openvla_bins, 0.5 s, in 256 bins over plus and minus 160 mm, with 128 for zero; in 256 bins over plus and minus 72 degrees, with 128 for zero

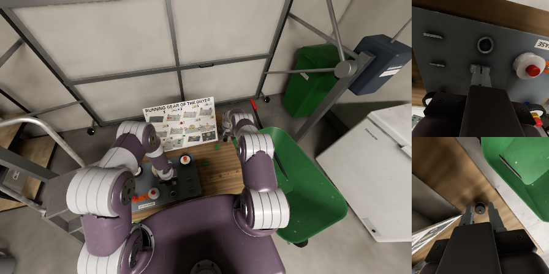R 132 14 1057, 0 58 82, 96 23 -16, 35. L -192 254 865, -1 57 82, -97 20 -15, 2. Base. Camera 894, 0 -58 -82

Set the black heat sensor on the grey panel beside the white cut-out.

127 124 122 128 128 128 0 128 124 122 128 127 127 16 128 128 128
